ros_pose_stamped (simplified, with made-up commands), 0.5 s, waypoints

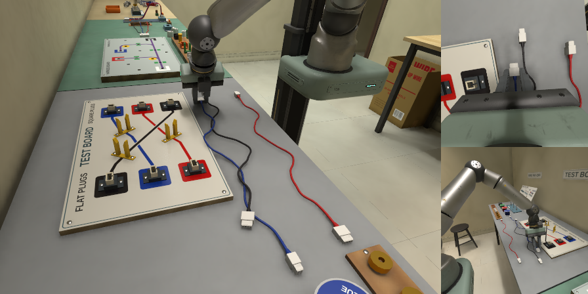R 97 -468 823, -40 6 -91, 8 100 3, 22. Camera 823 -648 1172, -78 27 -57, 30 95 4
pose: {position: {x: 0.0966, y: -0.4676, z: 0.8227}, orientation: {x: -0.037, y: -0.977, z: -0.022, w: 0.207}}
gripper: {position: 0.0215}

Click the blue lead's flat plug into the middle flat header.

pose: {position: {x: 0.0777, y: -0.4739, z: 0.8463}, orientation: {x: 0.278, y: -0.946, z: -0.138, w: 0.091}}
gripper: {position: 0.0199}
